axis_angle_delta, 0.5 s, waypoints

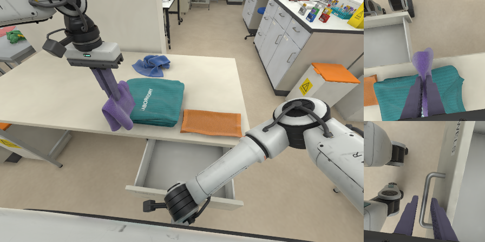R 211 14 753, 5 0 -100, 100 -1 5, 28. L 485 271 1042, 0 0 -100, 1 100 0, 10. Base. Head 6 52. Camera 145 8 1365, 62 6 -78, 10 -100 0

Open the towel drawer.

right position: 0.0 -0.8 3.4; rotation: -0.04 1.00 -0.01 2.4
left position: 0.0 0.0 0.0; rotation: 0.01 0.06 1.00 0.2; gripper: 0.6
base: 0.0 0.0 0.0
